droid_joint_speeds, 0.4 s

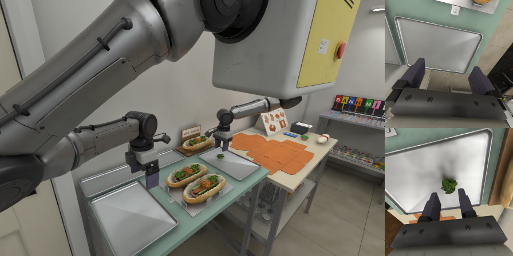R joints 21 48 -64 106 40 -73 -36, 343 -257 75, 0 0 -100, 100 0 0, 40. L joints 10 56 -57 131 36 -85 -26, 254 245 162, 0 -1 -100, -100 0 0, 94. Torso joints 605. Camera -201 462 514, 69 -63 -35, -66 -75 4

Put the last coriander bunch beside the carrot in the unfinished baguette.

[-0.04, -0.08, -0.03, -0.20, -0.05, 0.15, -0.08, 0.58, 0.00, 0.00, 0.00, 0.00, 0.00, 0.00, 0.00, 0.00, 0.000]
